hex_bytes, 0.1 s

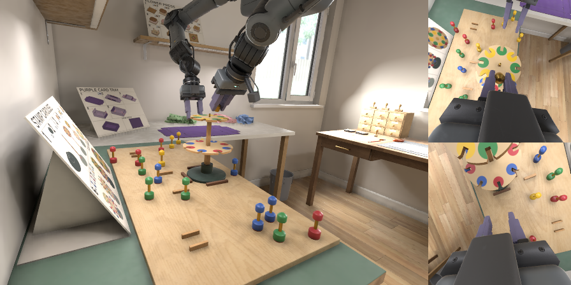R -70 134 913, 16 93 -34, -94 3 -35, 38. L 16 67 716, -33 74 59, 87 0 49, 22. Base. Camera 335, 2 25 97, 100 -6 0

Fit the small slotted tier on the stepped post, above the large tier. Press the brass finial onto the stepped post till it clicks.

73883D80282E88677C9768557FC857800800800FFF800800800
